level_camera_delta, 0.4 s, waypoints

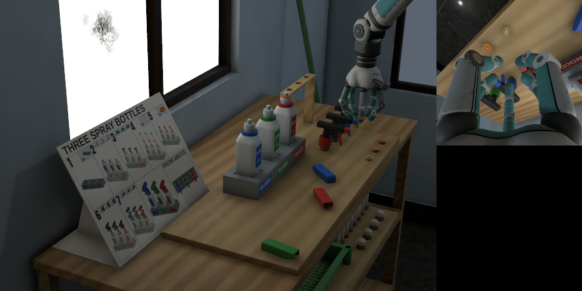R 421 737 1941, -1 100 0, -87 -1 49, 44, tips 0 -30 146, 28 -9 146, 18 24 146, -18 24 147, -28 -9 147. Base. Camera 882, 0 40 92, 100 -1 0

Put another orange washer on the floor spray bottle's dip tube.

R559573517501507499499t500500500i500500500m500500500r500500500l500500500 B500500500
